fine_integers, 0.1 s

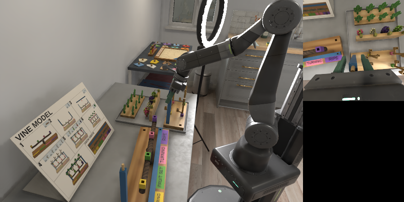R 312 -354 185, 28 -19 -94, -56 -83 0, 46. Base. Camera 742 434 692, -34 -79 -51, -93 37 4
31230,-35428,18459,28643,-8844,4997,4646,0,0,0

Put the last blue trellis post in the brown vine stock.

31264,-35367,18541,28634,-8842,5002,646,-23,-5,-3
